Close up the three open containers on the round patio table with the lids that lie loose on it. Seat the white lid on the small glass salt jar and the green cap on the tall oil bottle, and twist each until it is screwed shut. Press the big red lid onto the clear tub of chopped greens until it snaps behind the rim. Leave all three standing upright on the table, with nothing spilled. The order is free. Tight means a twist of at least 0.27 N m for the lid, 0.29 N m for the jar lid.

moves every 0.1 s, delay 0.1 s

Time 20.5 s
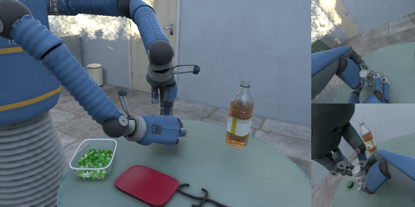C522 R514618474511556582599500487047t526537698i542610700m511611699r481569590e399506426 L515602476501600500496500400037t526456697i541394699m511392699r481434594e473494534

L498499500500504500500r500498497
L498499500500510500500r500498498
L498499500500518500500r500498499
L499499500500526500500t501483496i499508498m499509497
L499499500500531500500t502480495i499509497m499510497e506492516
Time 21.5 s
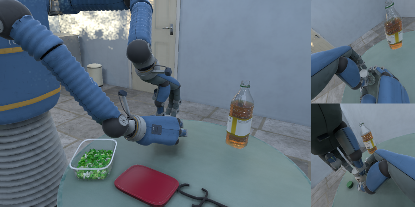C522 R514618474511556582599500487047t527537698i542610700m511611699r481569590e399506426 L514602476500600499438500421037t527456697i542395699m511393699r481431590e477486545

L499498500500533500500
L499498500500533500500
L499498500500533500500
L499498500499533500500e505493531
L499498500499534500500
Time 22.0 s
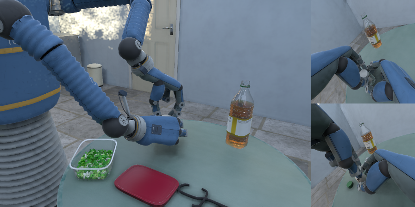C522 R514618474511556582599500487047t527537698i542610700m511611699r481569590e399506426 L514602476500600500409500460037t527456697i542394699m511392699r481431590e480479556

L499498500499534500500
L499498500499534500500e503497536
L499498500499533500500
L499498500499533500500
L499498500499533500500
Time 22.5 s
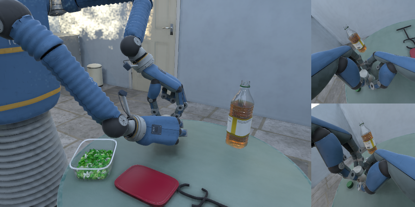C522 R514618474511556582599500487047t527537698i542610700m511611699r481569590e399506426 L514602476500600500400499508037t527456697i542394699m511393699r481431590e481475571

L499498500499531500500t500489498i499505499m500505499e500500531
L499498500499527500500t500501500i500501500m500501500
L500498500499520500500t500501500i500498500m500499500
Lt500502500i500497500m500497500
Lt500502500i500496500m500496500
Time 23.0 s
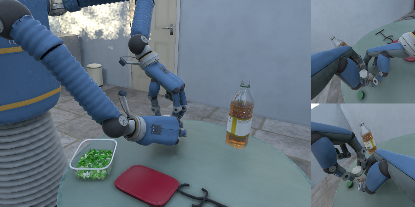C522 R514618474511556582599500487047t527537698i542610700m511611699r481569590e399506426 L514602476499600501412499547041t527459698i542393699m510392699r481431590e481473583

Lt500504500i500495500m500495500r500502504
Lt500505500i500496500m500497500r500503509
Lt499504500i500497500r500504510
Lt500502500r500502510
Lr500501507
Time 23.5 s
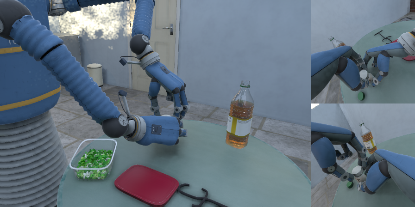C522 R514618474511556582599500487047t526537698i542610700m511611699r481569590e399506426 L514602476499600500412499548052t527465698i542387699m511387699r481435600e481473585

L498498500500497500500r500500505
L498498500500491500500
L498498500500483500500
L498499499500475500500r500500501e502509472
L499499499500470500500
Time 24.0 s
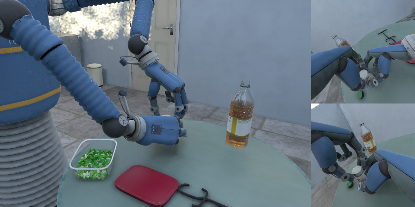C522 R514618474511556582599500487047t526537698i542610700m511611699r481569590e399506426 L514602476499600499407499537052t527465698i542387699m511387699r481435606e481473583

L499499500501468500500
L499498499501468500500e501513461
L499498499501468500500
L499499500501468500500
L499499500501468500500
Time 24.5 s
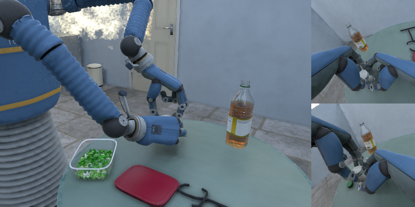C522 R514618474511556582599500487047t526537698i542610700m511611699r481569590e399506426 L514602476499600498400499492052t527465698i542387699m511387699r481436607e481476571

L498499500502470500500t500492500i500507500m501508500
L499498499502474499500t500488500i500511500m501511500
L498498499501481499500t500489500i500511500m500511500
Lt500498499i500499500m500501499
L498499500501496500500t502488497i499501499m499505497r500499496
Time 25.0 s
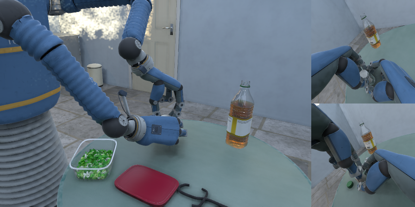C522 R514618474511556582599500487047t526537698i542610700m511611699r481569590e399506426 L514602476500600499411500455039t526459699i542396700m511393701r481435607e480479558

Lt503479494i499506497m499509495r500500495
L499498500501503500500t503477494i499509497m499512495r500500495
L499498500500510500500t503477494i499510498m500514496r500500495
L499497500500519500500m500513496r500500495
L499497501500527500500r500499496e504498527
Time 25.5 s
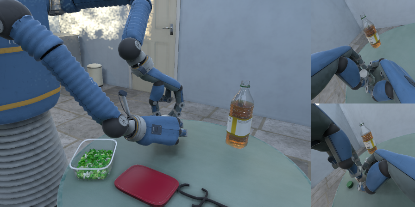C522 R514618474511556582599500487047t526537698i542610700m511611699r481569590e399506426 L514603476500600500409500459037t527457697i542395699m511393699r481435599e480479557

L499498500500531500500t501477494r500499496
L499498500499534500500r500499496
L498498500499534500500r500499496
L498498500499535500500
L498498500499535500500r500498497
